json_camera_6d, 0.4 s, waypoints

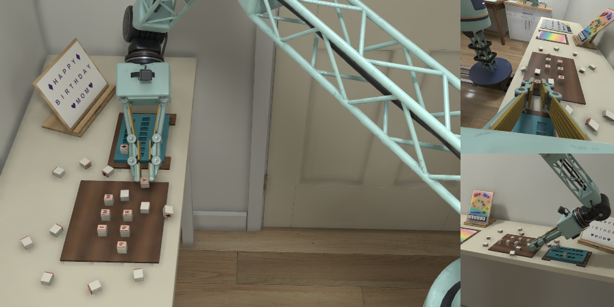R -189 41 1373, 2 99 -15, -100 2 -4, 17. Base. Camera 1035, 1 -71 -70
{"arm": {"position": [-0.189, 0.041, 1.373], "rotation": [0.035, -0.150, -0.988, -0.999, 0.019, -0.038], "gripper": 0.017}, "base": [0.000, 0.000, 0.000]}

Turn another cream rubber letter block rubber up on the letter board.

{"arm": {"position": [-0.189, 0.046, 1.379], "rotation": [0.034, -0.150, -0.988, -0.999, 0.021, -0.038], "gripper": 0.009}, "base": [0.000, 0.000, 0.000]}
